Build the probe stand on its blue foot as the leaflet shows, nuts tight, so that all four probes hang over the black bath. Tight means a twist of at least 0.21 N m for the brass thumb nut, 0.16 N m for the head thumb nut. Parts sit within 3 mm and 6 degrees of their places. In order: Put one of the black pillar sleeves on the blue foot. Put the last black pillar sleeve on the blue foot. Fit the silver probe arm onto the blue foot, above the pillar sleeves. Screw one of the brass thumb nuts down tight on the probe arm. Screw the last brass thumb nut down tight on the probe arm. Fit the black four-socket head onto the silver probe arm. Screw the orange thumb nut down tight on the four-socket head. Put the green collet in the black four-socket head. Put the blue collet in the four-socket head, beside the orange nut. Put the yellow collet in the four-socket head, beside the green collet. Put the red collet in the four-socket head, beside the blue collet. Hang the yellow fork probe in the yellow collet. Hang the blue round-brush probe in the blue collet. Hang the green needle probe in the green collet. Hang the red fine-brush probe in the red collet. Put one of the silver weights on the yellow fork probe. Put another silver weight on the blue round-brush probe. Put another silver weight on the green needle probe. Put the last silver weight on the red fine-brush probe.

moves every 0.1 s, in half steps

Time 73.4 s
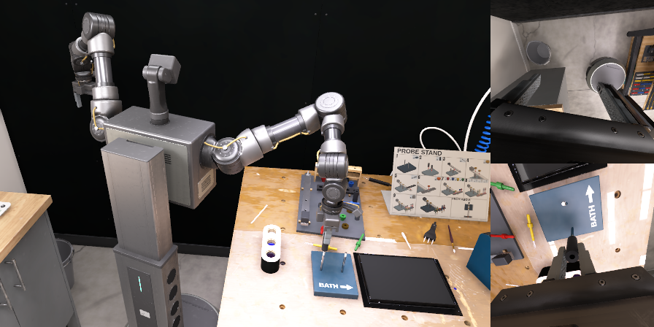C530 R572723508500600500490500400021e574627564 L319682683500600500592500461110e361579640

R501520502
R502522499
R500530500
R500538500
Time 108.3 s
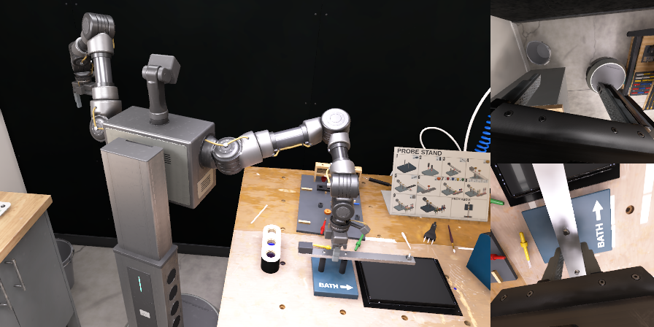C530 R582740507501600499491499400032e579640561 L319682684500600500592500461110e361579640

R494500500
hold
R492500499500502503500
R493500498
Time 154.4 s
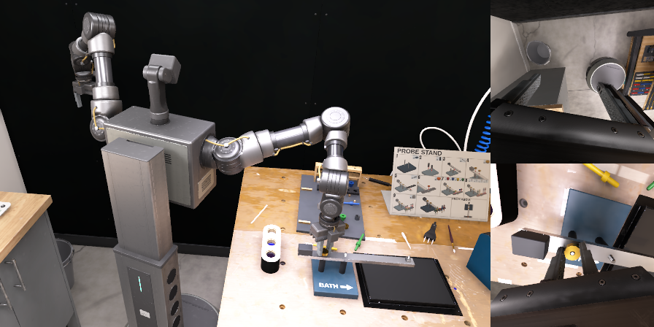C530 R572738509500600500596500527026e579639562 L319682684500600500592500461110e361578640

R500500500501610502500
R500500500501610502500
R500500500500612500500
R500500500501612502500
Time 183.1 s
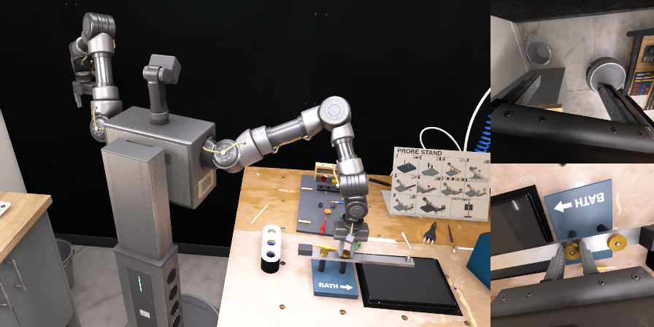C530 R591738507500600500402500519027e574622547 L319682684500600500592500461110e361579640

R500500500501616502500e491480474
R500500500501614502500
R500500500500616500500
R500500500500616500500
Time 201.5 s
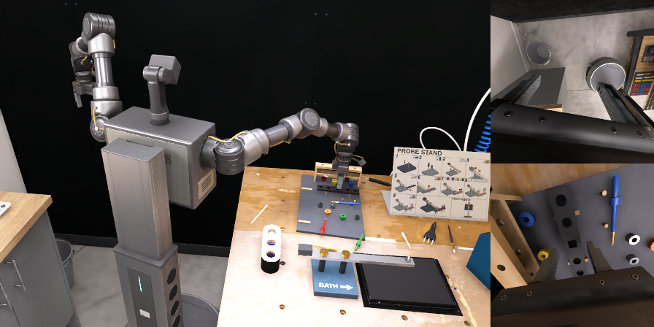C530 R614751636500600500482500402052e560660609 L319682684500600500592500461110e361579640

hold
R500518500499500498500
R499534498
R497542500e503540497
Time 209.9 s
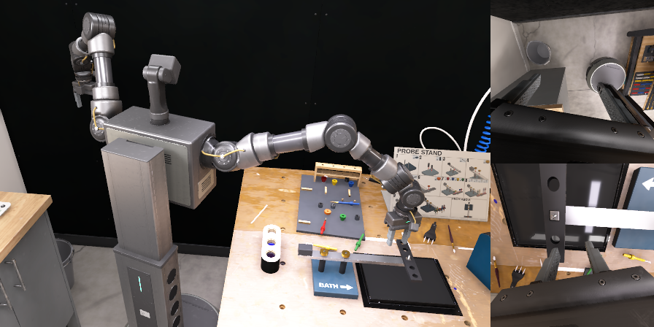C530 R636732518501600500403501475047e576631531 L319682683500600500592500461110e361579640

R447506598501440502497
R446504599501440502500
R447502598500438500500
R447500598500438500500
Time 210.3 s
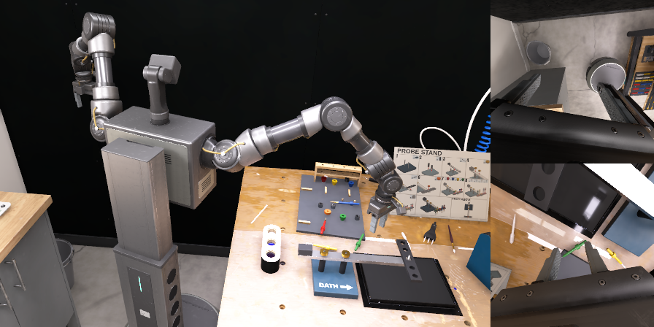C530 R625733539501600500424501435044e573622548 L319682683500600500592500461110e361579640

R446498599500440500500
R446498599500440500500
R447502598500440500500
R446510597500440503500
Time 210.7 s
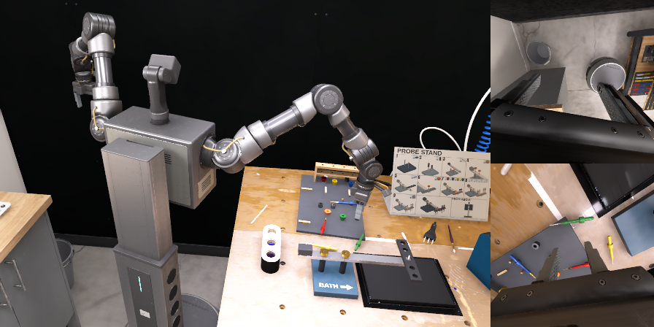C530 R614733560501600500459501409044e568617567 L319682684500600500592500461110e361579640

R447518595500440503500
R449530594500440500500
R451538590500444500500
R451546590500446500500e472538593
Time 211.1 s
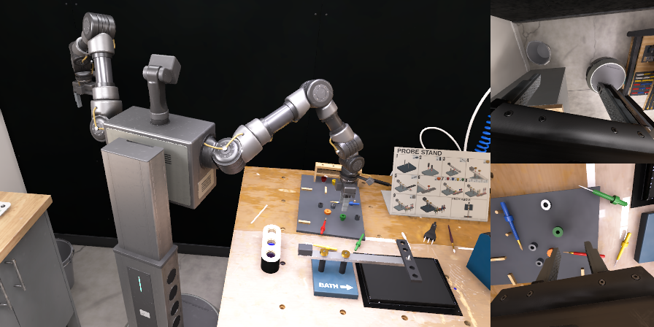C530 R603740580500600500501500400044e563619585 L319682684500600500592500461110e361579640

R455548586502448499500e465556607
R460544576501452502500e460560603
R467540563501462502500e461560586
R479538537500478500500e476556558
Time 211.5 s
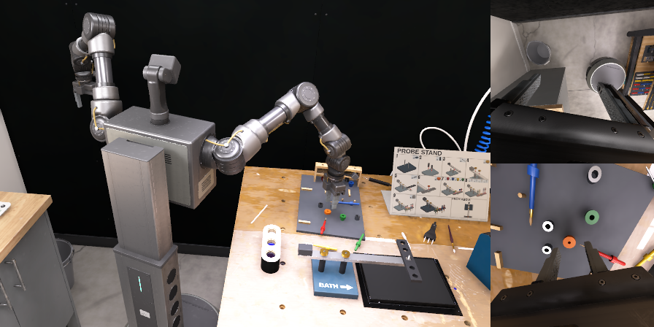C530 R596748594500600500530500405044e555631606 L319682684500600500592500461110e361579640

R490532513e489546533
R498518501503498500500e499528514
Re501508502
hold
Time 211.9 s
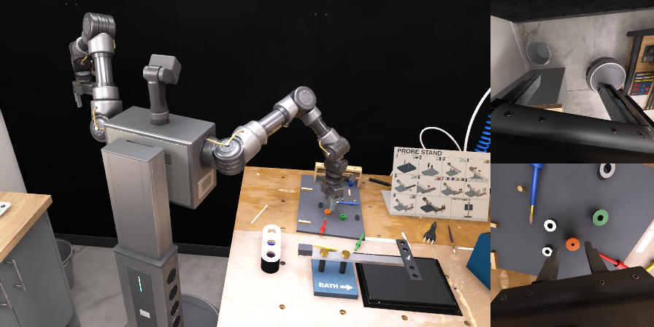C530 R595753595500600501534501406044e554638611 L319682684500600500592500461110e361579640

hold
R500498500
hold
R502512499
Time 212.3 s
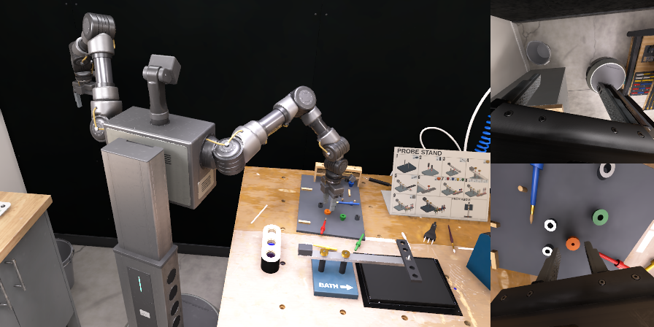C530 R595753596500600501534501406044e554638610 L319682684500600500592500461110e361579640

R500530497497500500500
R499538498
R500536500e497546518
R499524498
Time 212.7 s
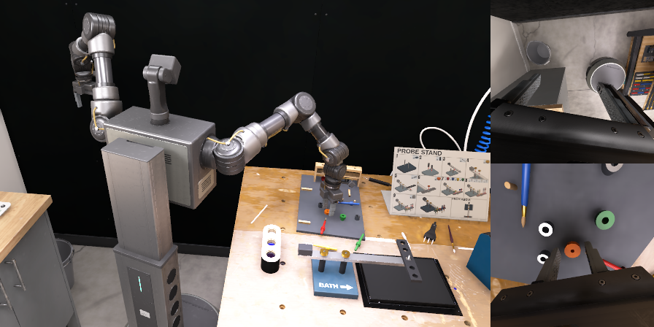C530 R594760595500600499534499406044e554644612 L319682684500600500592500461110e361579640

R499510498
hold
R500500500500500500480
R500500500
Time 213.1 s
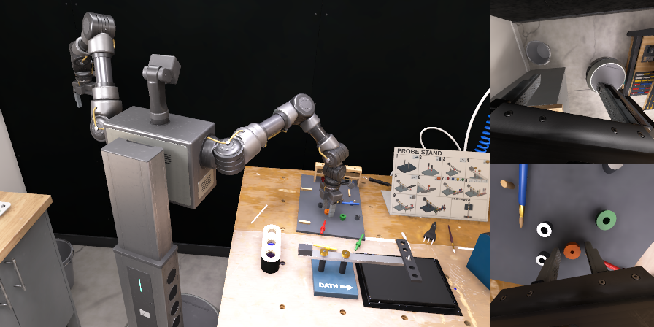C530 R594760595500600500534500406044e554646613 L319682683500600500592500461110e361579640

hold
hold
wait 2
R499500498500500500495
R500488500
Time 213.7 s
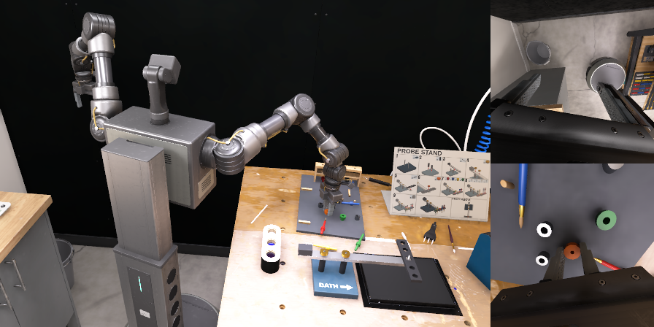C530 R594760595500600499534500406028e554646613 L319682684500600500592500461110e361579640

R500474500
R500464500
R499464498
R499476498
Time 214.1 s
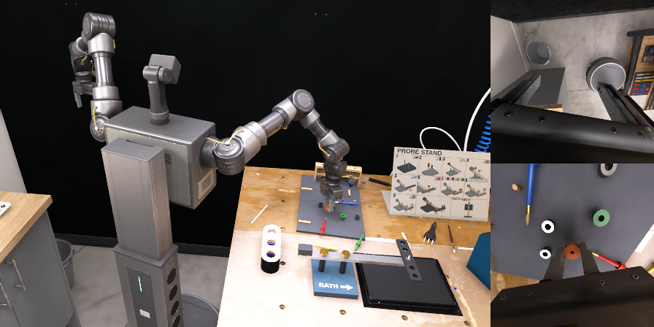C530 R594754595500600499534499406028e552641613 L319682684500600500592500461110e361579640

R500490500
hold
hold
R508496488500490500500
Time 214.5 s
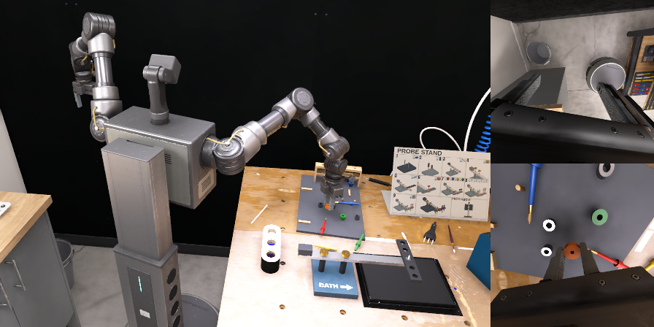C530 R594753595500600499534499406028e552640613 L319682684500600500592500461110e361579640

R513492473500480500500
R525486452500466500500
R536480437500452500500
R546476421501440502500
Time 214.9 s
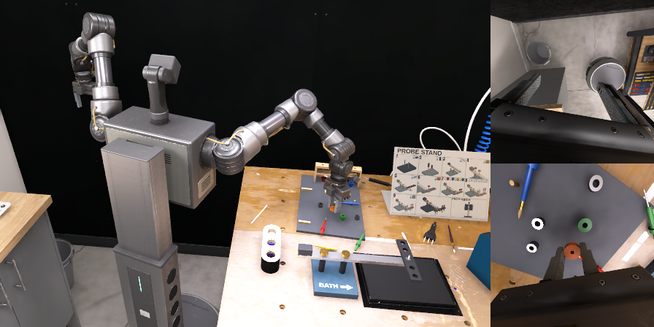C530 R599750586500600499555499416028e556641609 L319682684500600500592500461110e361579640

R549474413501434502500
R551472409500432500500
R552470410500430500500
R551472412500430500500
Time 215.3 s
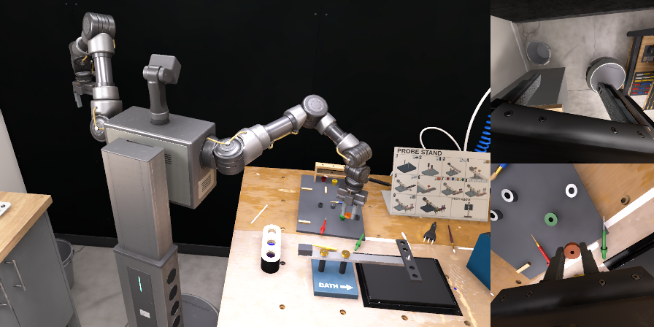C530 R610744568500600500588500453028e566643598 L319682684500600500592500461110e361579640

R549472410502432499500
R551472409502430499500
R551472412500430500500
R551472409500430500500e537506411
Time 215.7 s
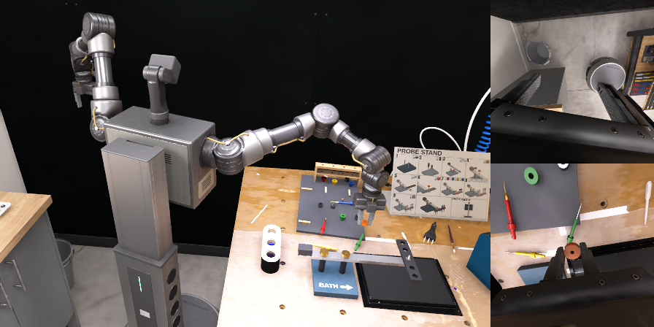C530 R621738549500600500600500502028e574646582 L319682684500600500592500461110e361579640

R549472410500432500500e533494398
R551472409500432500500e527488390
R552470410502430499500e520492385
R552470410502430499500e515502376
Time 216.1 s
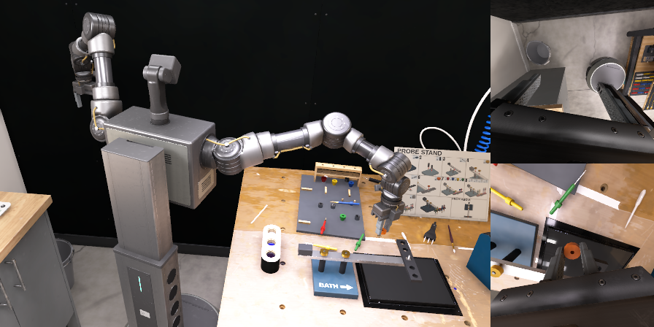C530 R630733532499600500590500544028e580644559 L319682684500600500592500461110e361579640

R552472410500432500500e507508364
R549474416500436500500e498518357
R546476418500438497500e487540347
R544476423500440497500e478562355
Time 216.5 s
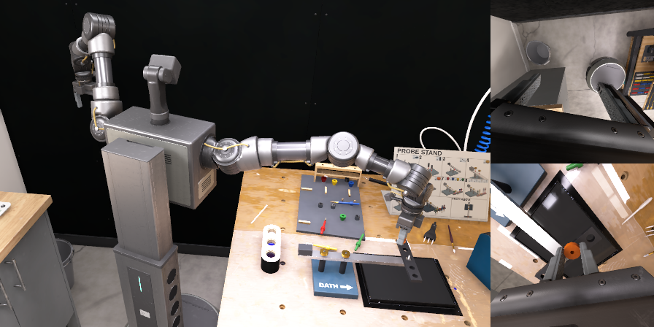C530 R641726512500600500554500584028e580649529 L319682684500600500592500461110e361579640

R544478428499446498500
R531494453500462500500
R515510477500482500500
R508512493499494498500
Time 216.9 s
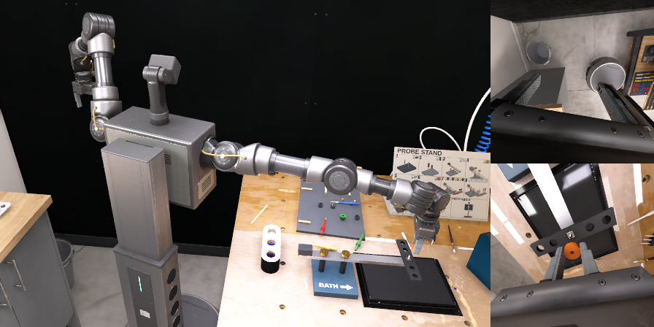C530 R647725501499600501528499596028e577661514 L319681683500600500592500461110e361579640

R503506500499498498500
R500500500
hold
hold
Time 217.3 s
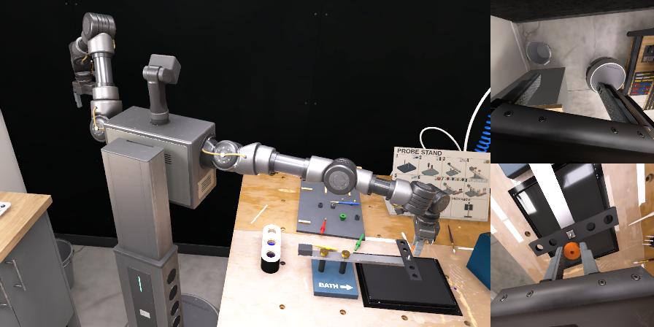C530 R648726501500600500527500596028e577661514 L319682683500600500592500461110e361579640

R496502501
R488506505
R484508506
R484508506
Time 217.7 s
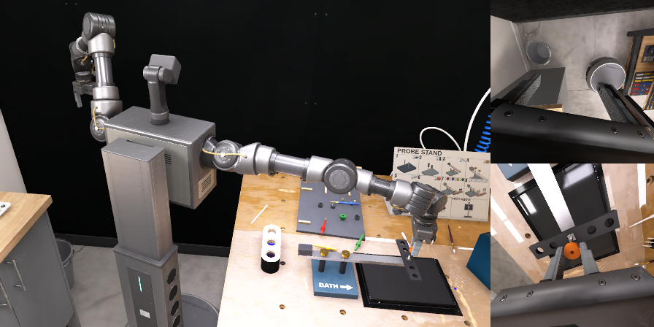C530 R646727501500600500527500596028e577660514 L319682684500600500592500461110e361579640

R487510503
R493514501
R498518501
R500520500
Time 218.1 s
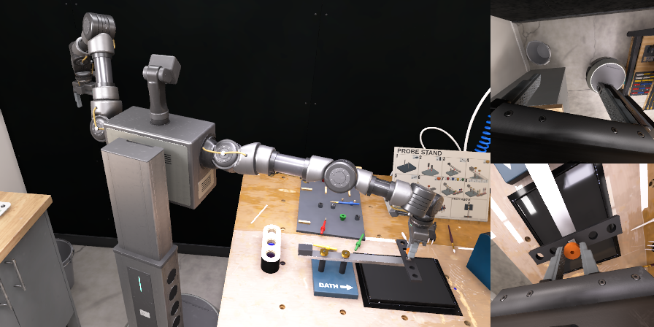C530 R644730502500600500527500596028e577660514 L319682684500600500592500461110e361579640

R500520500
R500518500
R500514500
hold
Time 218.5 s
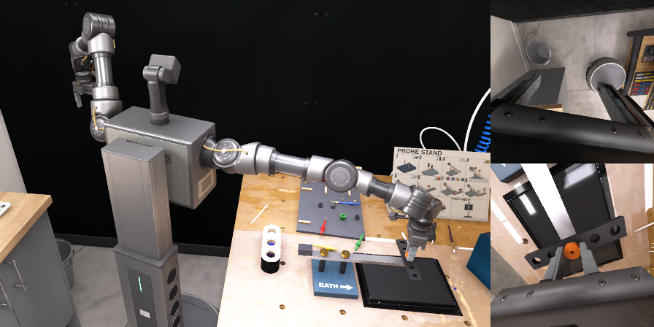C530 R645734502500600500527500596028e578661516 L319682684500600500592500461110e361579640

hold
hold
R500502500500546500500
R500502500500594500500
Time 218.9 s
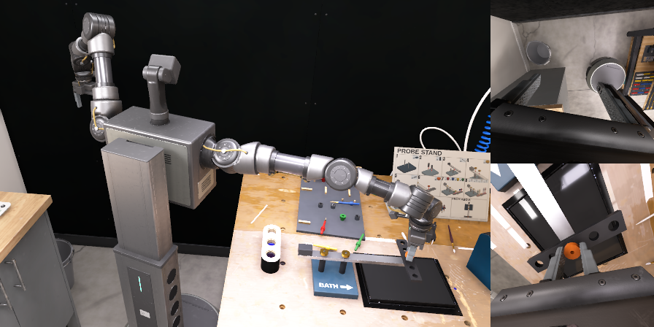C530 R645734502500600500538499593028e578660516 L319682684500600500592500461110e361579640

R500502500500616500500
R500502500500616500500
R500502500501618502500
R500502500501618502500
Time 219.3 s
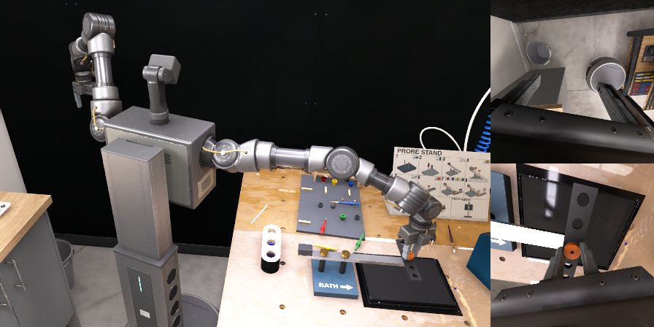C530 R645734502500600500597500523028e579652521 L319682684500600500592500461110e361579640

R500502500501618502500
R500502500500616500500
R501502502501616502500
R501500502501618502500
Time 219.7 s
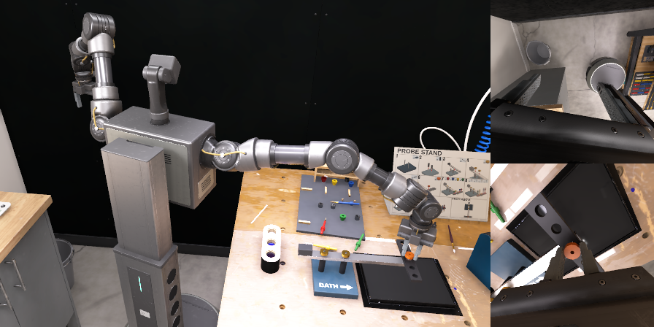C530 R645734502500600500581500441028e578647522 L319682684500600500592500461110e361579640

R502500499500616500500
R502500499500614500500
R502500499500616500500
R502500499500616500500
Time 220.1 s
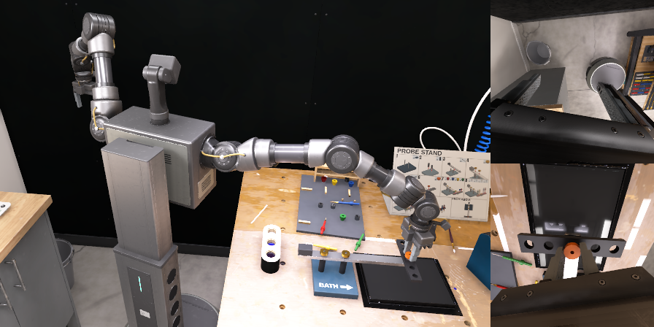C530 R645734502500600500509500400028e578645521 L319682684500600500592500461110e361579640

R502500499500616500500
R502500499500616500500
R502500499502618499500
R502500499502616499500
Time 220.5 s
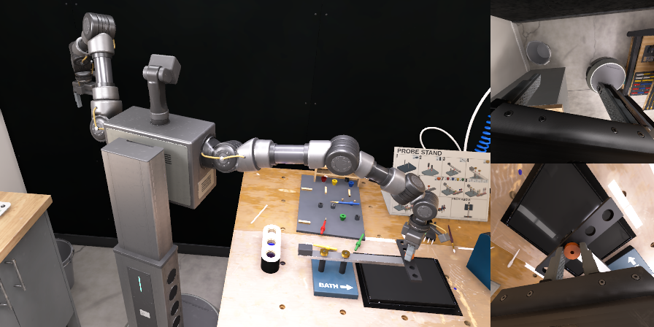C530 R645734502500600500432501427028e577645520 L319682684500600500592500461110e361579640

R502500499500616500500
R502500499500618500500e504524499
R502500499500618500500
R502500499500614500500
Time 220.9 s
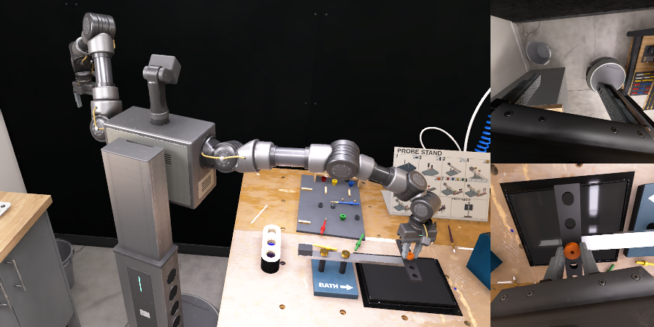C530 R645734502500600500400500494028e578649520 L319682684500600500592500461110e361579640

R502500499502614499500
R502500499502608499500
R502500499500568500500
R502500499500526500500
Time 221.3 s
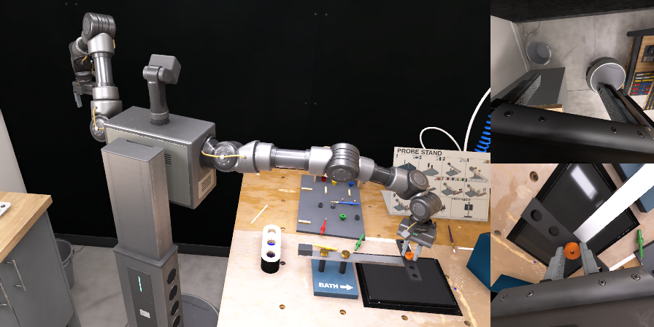C530 R644734502500600500421500561028e579653521 L319682684500600500592500461110e361579640

hold
hold
R502500499500498500515
R502500499500498500509
hold
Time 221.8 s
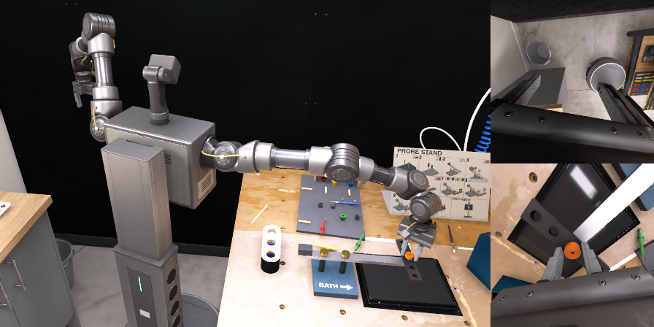C530 R645734502500600500421500562041e579653521 L319682684500600500592500461110e361579640

hold
hold
hold
R498498501500474500500
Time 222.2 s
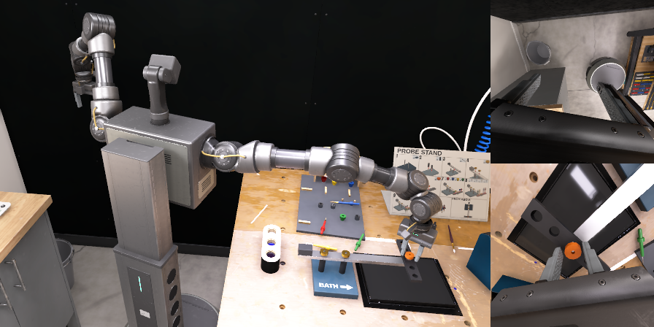C530 R645734502500600500420500560037e579653521 L319682684500600500592500461110e361579640

R500500500500428500500
R500500500500394500500
R500498500500382500500
R500498500500380500500
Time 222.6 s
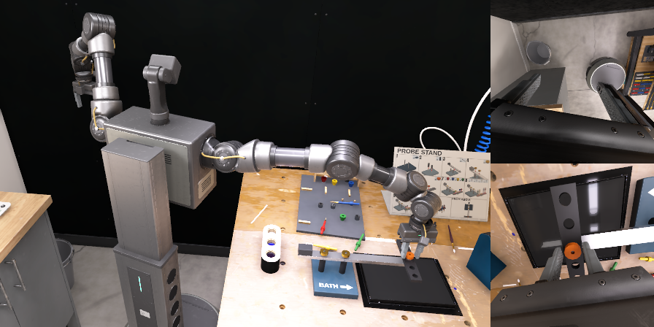C530 R645734502500600500400500500037e578649520 L319682684500600500592500461110e361579640

R500500500499380498500
R501500502500382497500
R501500502502380499500
R500498500500380500500
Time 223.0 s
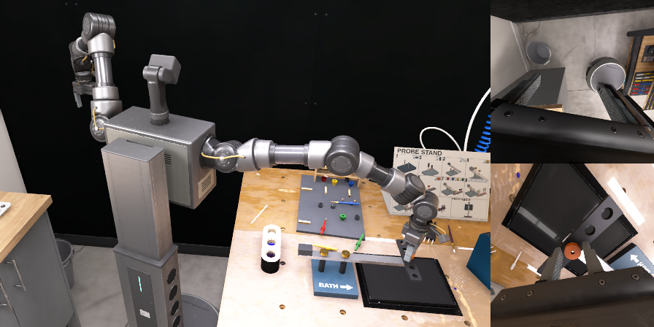C530 R645734502500600500445500417037e577646520 L319682684500600500592500461110e361579640

R500498500500380500500
R500500500500382500500
R500500500502380499500
R500500500502382499500
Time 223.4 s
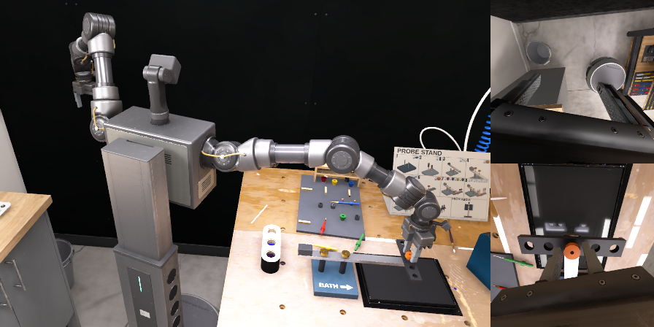C530 R645734502500600500528500404037e578645522 L319682684500600500592500461110e361579640

R500500500500380500500
R498500501500380500500
R498500501500382500500
R498500501502382499500
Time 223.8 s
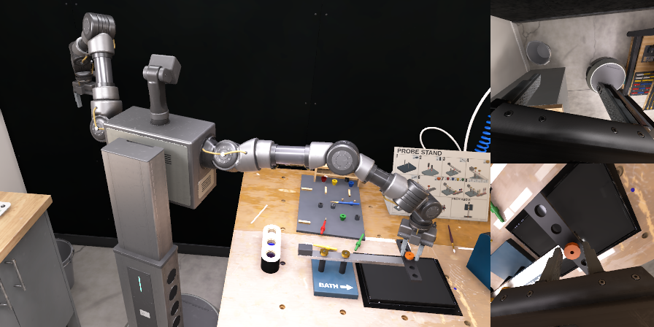C530 R645734502500600500592500460037e578648522 L319682684500600500592500461110e361579640

R500500500501382502500e501526489
R500500500501408502487
R500500500500454500500
hold
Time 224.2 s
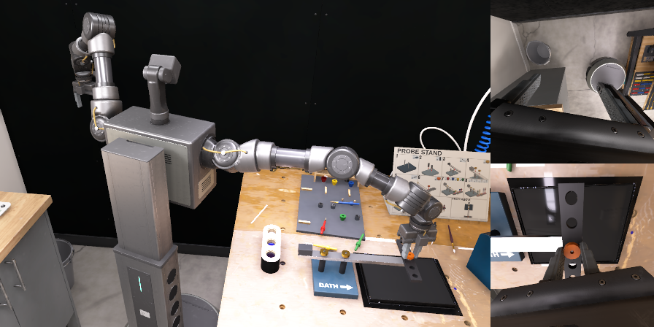C530 R645734502500600500599500513028e579652521 L319682683500600500592500461110e361579640

hold
hold
R500500500502502499495
R500500500502526499500
R501500502500570500500
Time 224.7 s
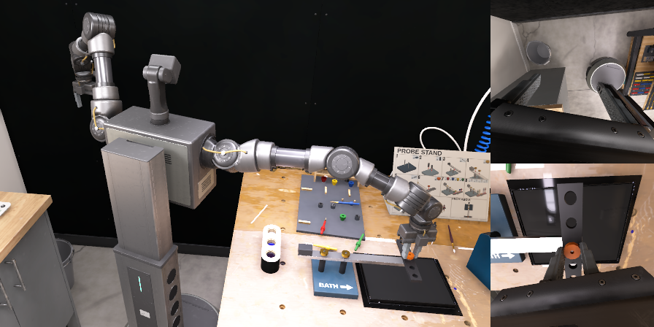C530 R645734502500600500599500510028e579652521 L319682684500600500592500461110e361579640

R501500502500602500500
R501500502500614500500
R501500502500616500500
R503500500500616500500
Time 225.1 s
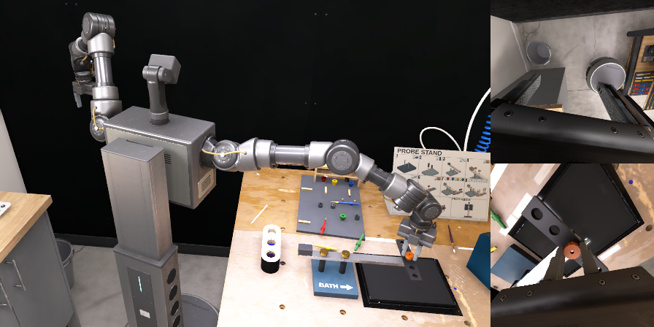C530 R645734502500600500575500433028e578647522 L319682684500600500592500461110e361579640

R503500500500616500500
R503500500502616499500
R503500500502618499500
R503500500500616500500
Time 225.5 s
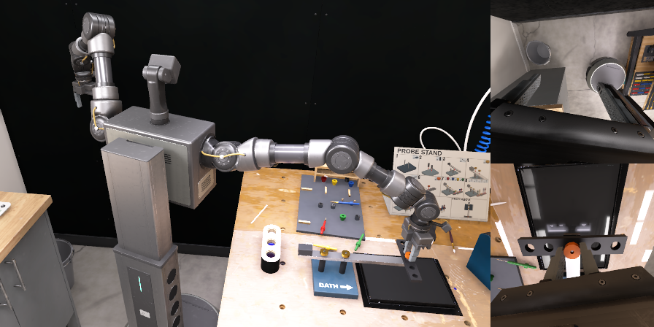C530 R644734502500600501511501401028e578645521 L319682684500600500592500461110e361579640

R503500500500616500500
R503500500500616500500
R502500499500618500500
R503500497500616500500
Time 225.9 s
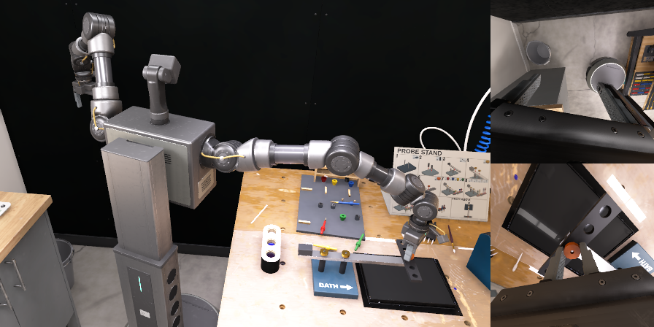C530 R644734502500600501433500426028e577646520 L319682684500600500592500461110e361579640

R502500499500616500500
R502500499500616500500
R502500499500616500500
R502500499500616500500
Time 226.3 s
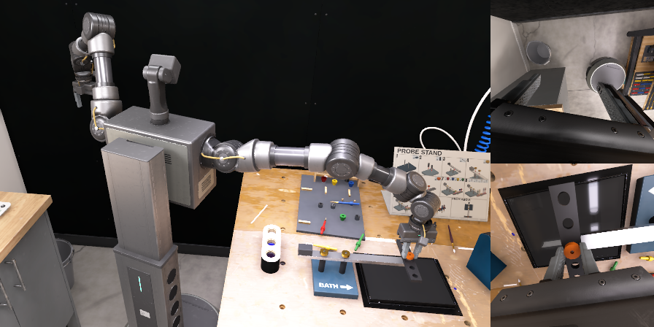C530 R645734502500600501401500511028e578649520 L319682684500600500592500461110e361579640

R502500499500616500500
R500500497500616500500
R500500497500616500500e501508504
R499500498500616500500
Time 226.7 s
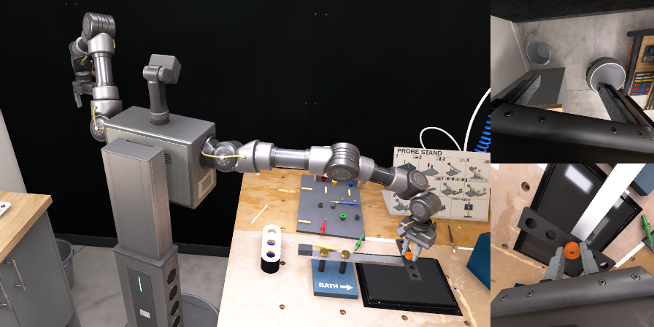C530 R645734502501600500434500575028e578652520 L319682684500600500592500461110e361579640

R500500500501616502500e500500503
R500500500501616502500
R500500500500616500500
R500500500500618500500
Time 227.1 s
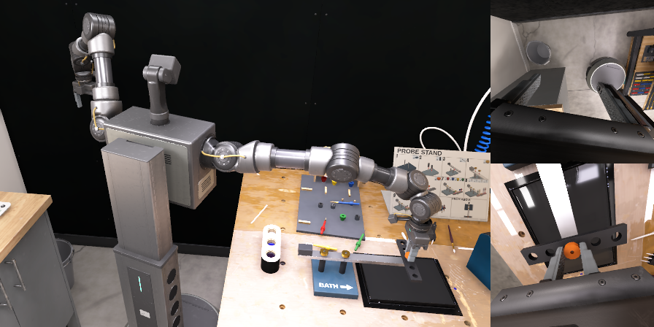C530 R645734502500600500523500597028e579653521 L319682684500600500592500461110e361579640

R500500500500590500500
R500500500500546500500
hold
hold
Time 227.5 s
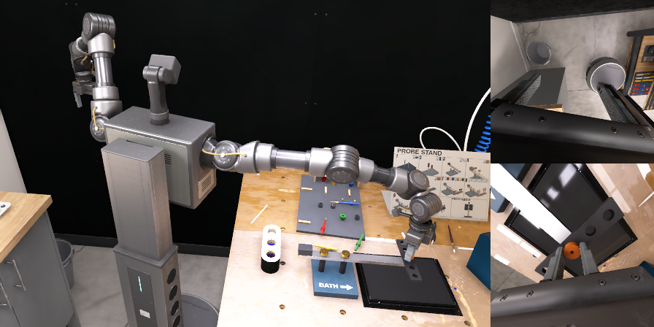C530 R645734502500600500560500580028e579655522 L319682684500600500592500461110e361579640

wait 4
R500500503
hold
hold
R500500503500500500515
R501500502500500500509
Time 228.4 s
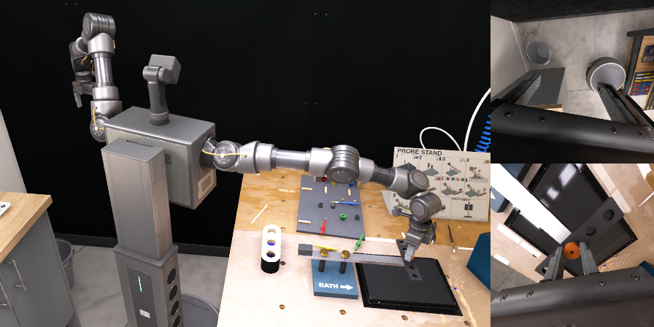C530 R645734502500600500560500580030e579655522 L319682683500600500592500461110e361579640

hold
hold
R499498498500474500500
R499500498500430500500
